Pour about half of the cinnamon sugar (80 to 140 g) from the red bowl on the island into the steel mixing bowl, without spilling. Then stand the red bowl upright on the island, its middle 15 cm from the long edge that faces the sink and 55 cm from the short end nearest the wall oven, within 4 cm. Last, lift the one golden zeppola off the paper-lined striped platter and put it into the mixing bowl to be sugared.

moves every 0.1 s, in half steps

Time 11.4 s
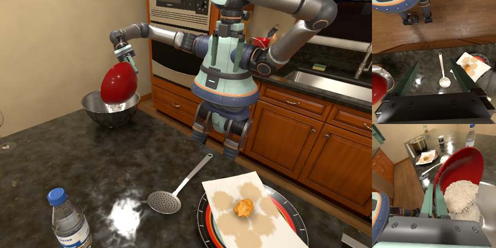C534 R447583468548544424413535465005e439559582 L535561428500600500576500435080e605516431

R502498500
hold
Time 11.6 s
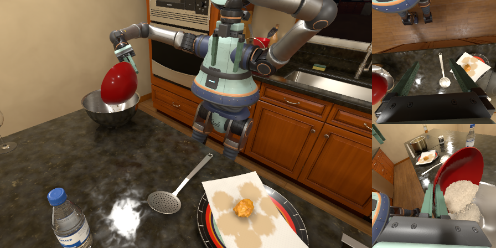C534 R447583468548544424413535465005e439559582 L535561428500600500576500435080e605516431

hold
hold
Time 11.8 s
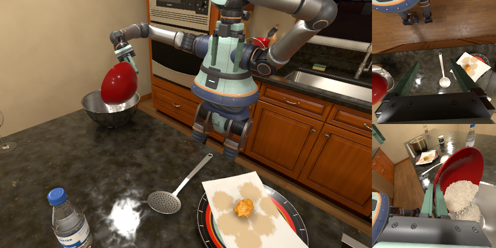C534 R448583468548544424413535465005e439559582 L535561428500600500576500435080e605516431

R512504495505500512500
R524510489509500522500e501468484
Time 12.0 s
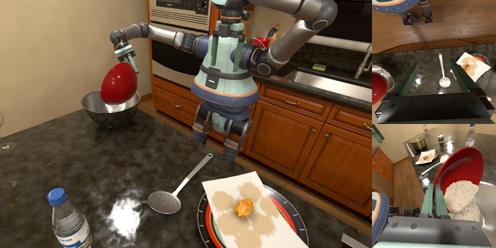C534 R448583468547547425412534466005e439558582 L535561428500600500576500435080e605516431

R531510483511498530500e501460476
R531506485513498531500
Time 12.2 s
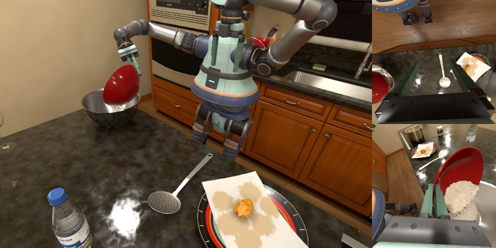C534 R452585466542556428409526468005e439553579 L535561428500600500576500435080e605516431

R529504487514500533500
R527502487514500533500
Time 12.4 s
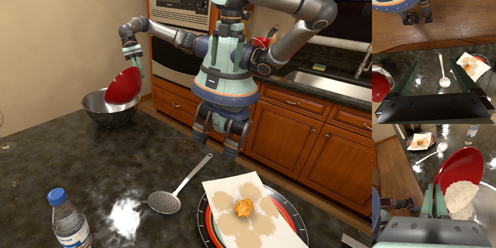C534 R455586464534566433406517469005e440548576 L535561428500600500576500435080e605516431

R527502485513498531500
R525504487513498531500
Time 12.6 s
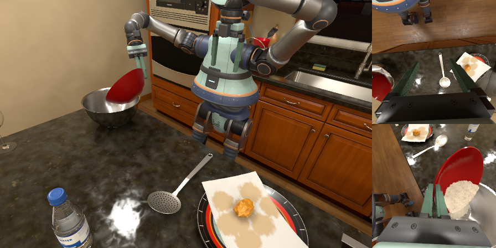C534 R458586462526573437405508470005e441542572 L535561428500600500576500435080e605516431

R522508489514498533500
R520508489514500535500
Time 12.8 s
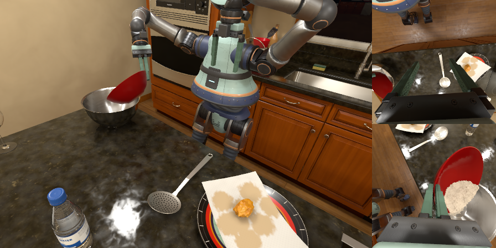C534 R461588461517580442405498470005e442537567 L535561428500600500576500435080e605516431

R518510489514498533500e534438446
R519512485514496533500e537440440 L502502496
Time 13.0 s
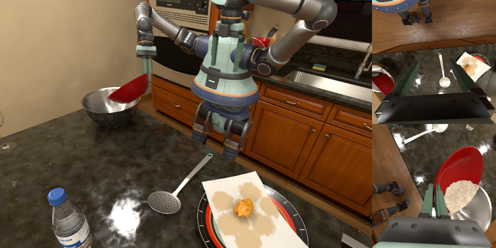C534 R462589460509584446405491470005e446530561 L535561428500600500576500435080e605516431

R529516475510490534500 L507514476498500502500
R540516462507482532500 L514526451496500504500
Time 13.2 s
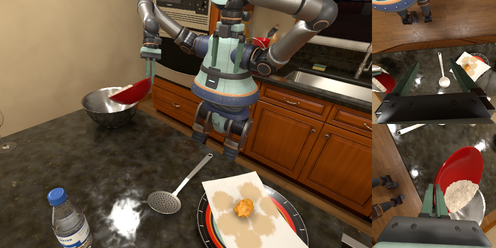C534 R466591457498588452409479465005e450524553 L536563426499600499576500435080e606517430

R548516452505476528500 L521538429496502504500
R550514448503474528500 L522544415494502504500
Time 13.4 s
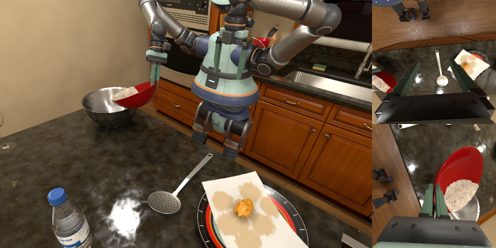C534 R470593453494589455413473459005e453521544 L537565421498600498576500435080e609520428

R550514450503474528500 L522546411492500506500
R548516450503476528500 L524546411492500506500
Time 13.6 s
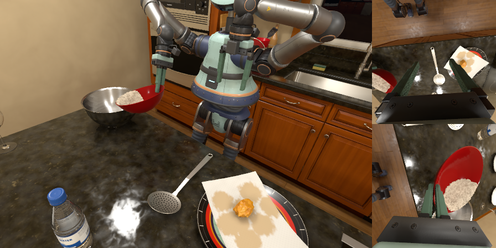C534 R477596446489589456423465448005e458520535 L540572408496600495575500434080e612525425

R550524450503476528500e556492421 L526546411494502506500
R548534450503474528500e560500421 L524546409494502506500
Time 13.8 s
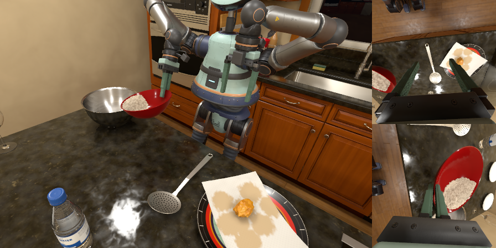C534 R482599440484589457431459440005e463519526 L543577399494600493575500434080e614529422

R540552454503476526500e555512425 L524546411492500506500
R532568462501480520500e549522430 L522544413492500506497e515544479
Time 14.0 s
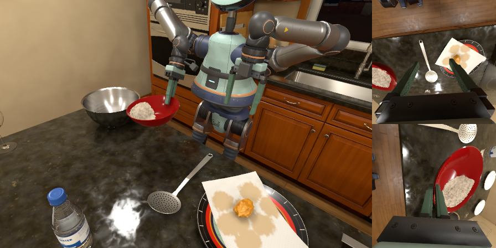C534 R487605435480588458442454433005e469521518 L546582389491599491575501434080e616533420

R523582475501486516500e541528436 L522546411492500506500
R513584483499490512500e532532446 L522546411492502506500
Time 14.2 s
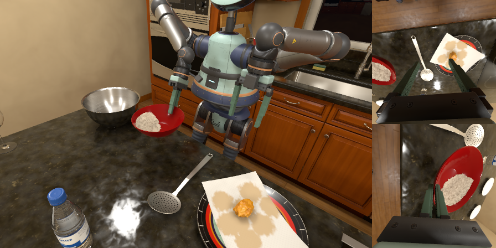C534 R490614432477588458449452429005e473524511 L548587379489599489575501433077e617538418

R508580492498494508500e518538455 L524546413492502504500e501536484
R504568494498496506500e500546464 L524546411492500504500e497536484
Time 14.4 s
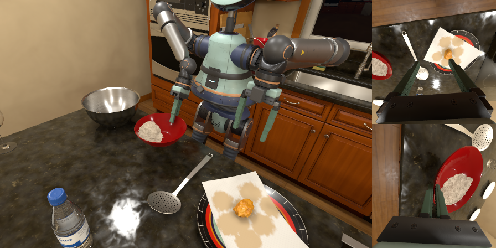C534 R491623431476587457452451427005e475529505 L551593369487598486574500433077e617542416

R502550496498498504500e495540474 L522546411492500506500e491528486
R502536498e491534484 L522544415492500506500
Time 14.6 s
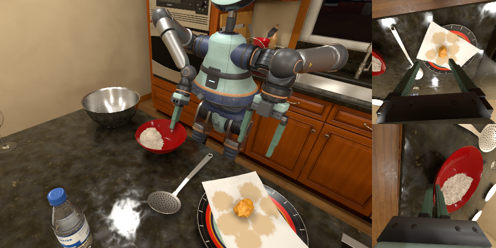C534 R491630430476587457453451427005e474534502 L553598359485598484574500433077e616545415

R500526500e487532489 L517532435494500504500
R500524500 L512522451496500504500
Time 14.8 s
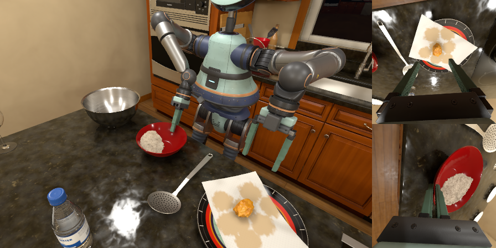C534 R491633430476587457453451427005e472537501 L555602351483597482574500433077e614548413

R498512500 L505510476
R500502500 L502504494498500500500
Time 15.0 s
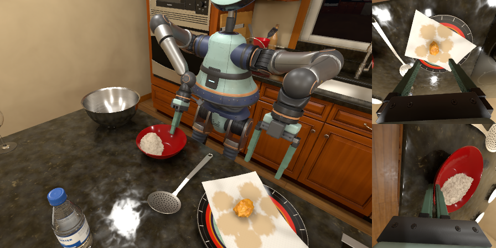C534 R491635430476587457453451427005e472539501 L556604348482597482574501432077e613549413

hold
hold
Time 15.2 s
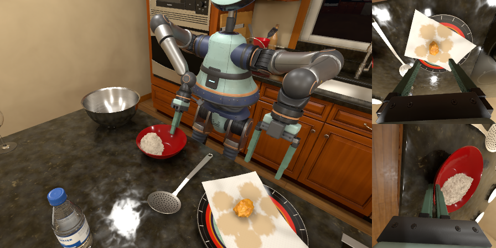C534 R491635430476587457453450427005e472539501 L556604348483597481574500432077e613549413

hold
hold
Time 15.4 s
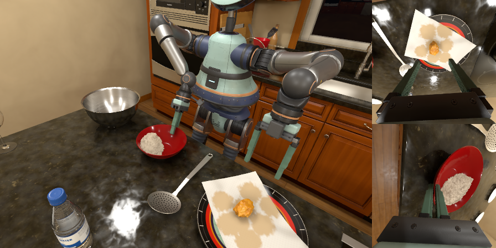C534 R491635430476587457453450427005e472539501 L556604348483597481574500432077e614549413

hold
R500500500502500500523 L498522496500500500496
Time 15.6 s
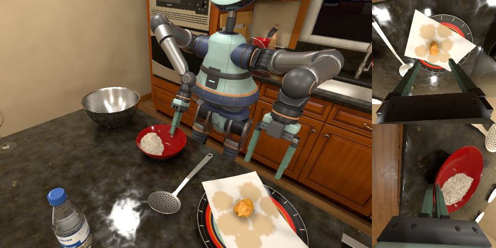C534 R491635430476587457453450427005e472539501 L556604348483597481574500432077e614549413

R500496502502500500524 L494544494500500500492
R506484510 L490558490
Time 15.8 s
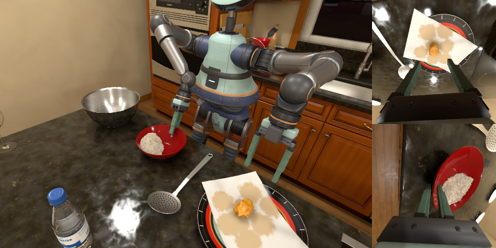C534 R491635430476587458453451427020e472539501 L555608347483597481574500432069e613550412

R511466518500500502513 L490562490500500500496
R513450523 L492562492
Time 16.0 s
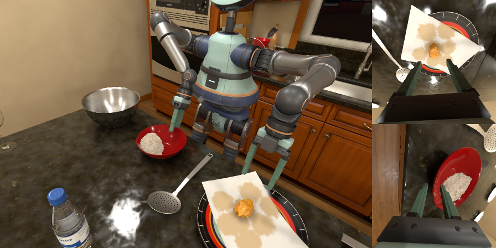C534 R492631432475587458453451427033e472536502 L554615346483597481574500432065e611553411

R515446527500500500500 L492562492500500502497e488520493
R513454523 L492552492e486512495
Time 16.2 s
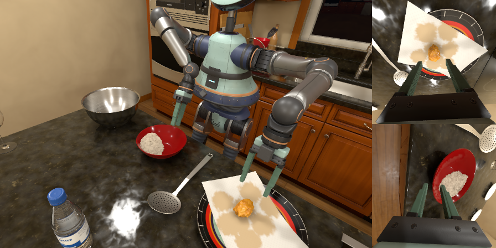C534 R494627434475587457453451427033e472532505 L553620346483597481574500432062e610555410

R509468518 L494540494e488512495
R504484510 L496522496
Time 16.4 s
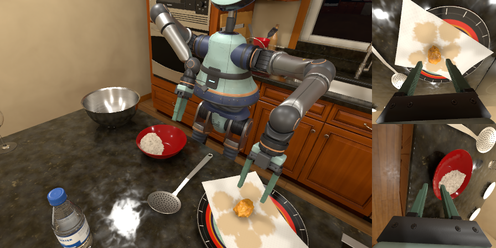C534 R495622436475587457453451427033e472529507 L553626345482597482573501432062e608557410

hold
hold
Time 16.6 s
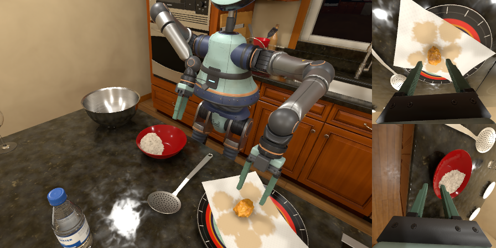C534 R495621437475587457453451427033e472528508 L552628345482597481573501432062e608557410

hold
hold
L496518498
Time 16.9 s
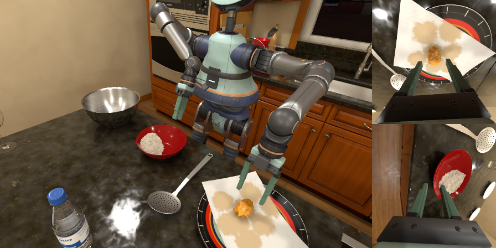C534 R495621437475587458453451426033e472529508 L552628345482597481574501432062e608557410

L494534494500500500497
L492542492
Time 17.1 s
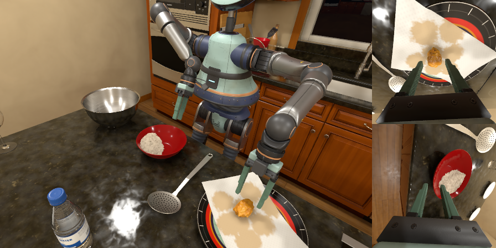C534 R495621437475587458453451426033e472529508 L551632344482597481574501432059e607559409

L492538492
L492534494
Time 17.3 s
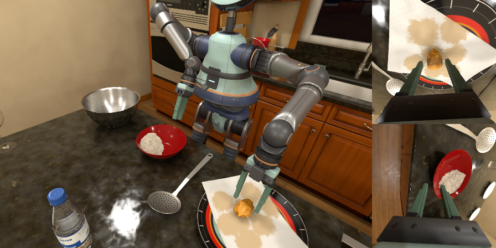C534 R495621437475587458453451426033e472529508 L550636343482597481573501432059e605561409

L494528494
L498516496
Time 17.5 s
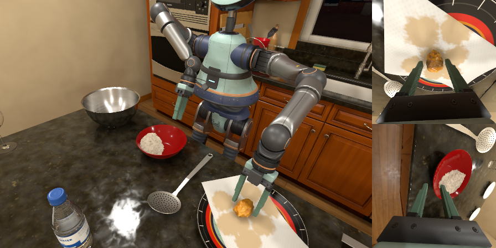C534 R495621437475587458453451426033e472529508 L550639343482597482573501432059e603563408

L500506498
hold
L500500500500500500497
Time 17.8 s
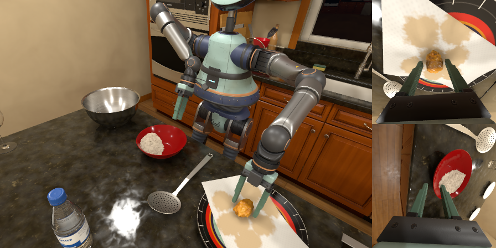C534 R495621437475587458453451426033e472529508 L550639343482597481573501432059e603563408

L500500500500500500496
hold
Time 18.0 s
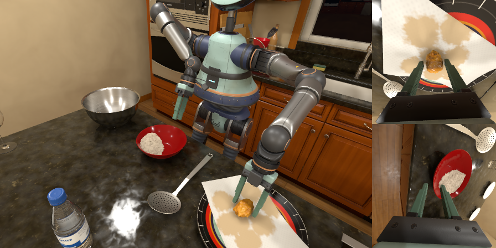C534 R495621437475587458453451426033e472529508 L550640343482597481573501432055e603563408

L500500500500500500497
hold
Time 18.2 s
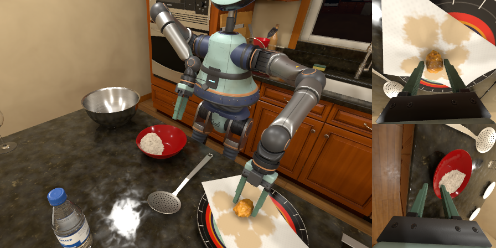C534 R495621437475587458453451426033e472529508 L550639343482597481573501432052e603563408

L500500500500500500497
hold
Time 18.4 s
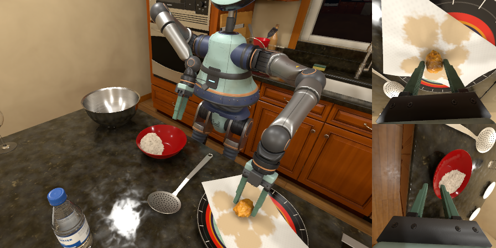C534 R495621437475587458453451426033e472529508 L550640343482597481573501432049e603563408

L500500500500500500497
hold
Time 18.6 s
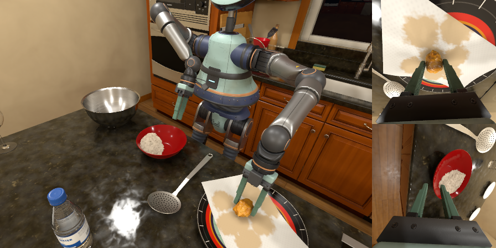C534 R495621437475587458453451426033e472529508 L550640343482597481573501432046e603563408

L500500500500500500497
hold
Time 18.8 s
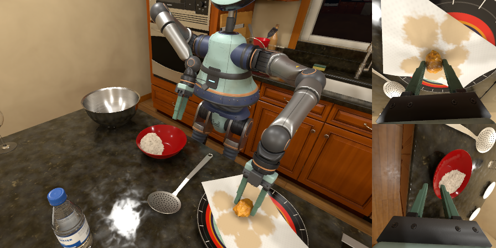C534 R495621437475587458453451426033e472529508 L550640343482597481573501432044e603563408

L500500500500500500497
hold
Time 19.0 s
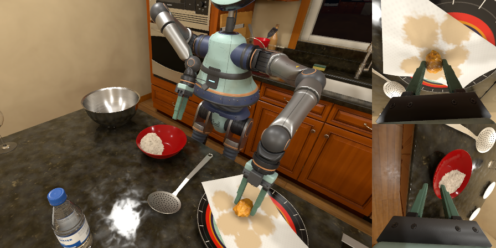C534 R495621437475587458453451426033e472529508 L550640343482597481573501432042e603563408

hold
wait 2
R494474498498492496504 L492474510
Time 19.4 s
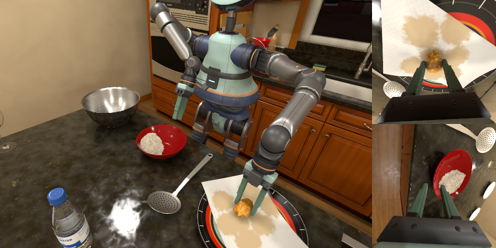C534 R495621437475587458453451426033e472529508 L550640343482597481573501432042e603563408

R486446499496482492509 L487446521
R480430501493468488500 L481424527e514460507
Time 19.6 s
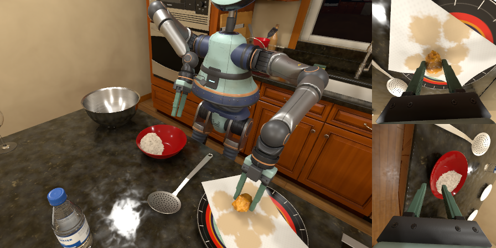C534 R494615437481587455457451424042e467527513 L548634345482597481573501432043e605560409

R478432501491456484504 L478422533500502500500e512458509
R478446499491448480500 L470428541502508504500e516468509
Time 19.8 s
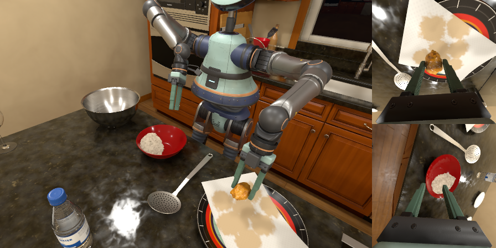C534 R492609437489586451464451421045e459527522 L547627347482597481573501432045e606556410

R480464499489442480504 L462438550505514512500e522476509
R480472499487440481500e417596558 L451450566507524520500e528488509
